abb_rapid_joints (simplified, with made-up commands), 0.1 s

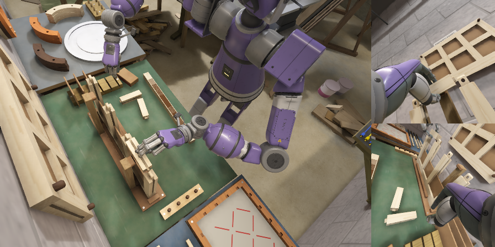R joints 114 99 -118 115 100 -39 -34, 355 -369 183, 0 -1 -100, 77 64 0, 10, tips 15 29 124, 15 65 126, 6 43 74, -10 40 66. L joints 51 36 -69 115 -58 -61 98, 536 44 290, 90 -18 -40, -41 -2 -91, 27, tips 15 -24 124, 24 -65 126, 6 -67 125, -11 -44 55. Torso joints 496. Base. Camera 689 253 927, -45 -26 -85, -70 70 15
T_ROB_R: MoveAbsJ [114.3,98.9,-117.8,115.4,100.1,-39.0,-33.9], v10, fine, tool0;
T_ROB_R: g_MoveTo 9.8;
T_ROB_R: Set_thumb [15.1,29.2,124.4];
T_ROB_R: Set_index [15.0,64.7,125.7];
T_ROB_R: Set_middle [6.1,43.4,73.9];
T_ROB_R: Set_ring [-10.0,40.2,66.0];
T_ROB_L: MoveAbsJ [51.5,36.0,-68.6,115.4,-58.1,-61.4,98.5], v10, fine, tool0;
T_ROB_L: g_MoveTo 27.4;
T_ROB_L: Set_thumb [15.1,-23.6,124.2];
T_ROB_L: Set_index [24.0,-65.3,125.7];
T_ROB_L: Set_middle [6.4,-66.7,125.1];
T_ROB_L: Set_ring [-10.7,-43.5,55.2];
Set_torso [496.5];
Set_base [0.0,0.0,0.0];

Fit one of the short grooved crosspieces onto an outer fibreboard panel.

T_ROB_R: g_MoveTo 9.6;
T_ROB_R: Set_thumb [15.4,29.2,124.4];
T_ROB_R: Set_index [14.8,64.4,125.6];
T_ROB_R: Set_middle [5.8,42.7,73.1];
T_ROB_R: Set_ring [-10.0,40.2,66.1];
T_ROB_L: MoveAbsJ [50.5,35.5,-69.6,112.6,-64.0,-60.8,101.1], v150, fine, tool0;
T_ROB_L: g_MoveTo 12.4;
T_ROB_L: Set_thumb [17.5,-41.7,119.4];
T_ROB_L: Set_index [22.4,-54.3,122.7];
T_ROB_L: Set_middle [5.6,-59.2,122.5];
T_ROB_L: Set_ring [-10.8,-43.6,55.3];
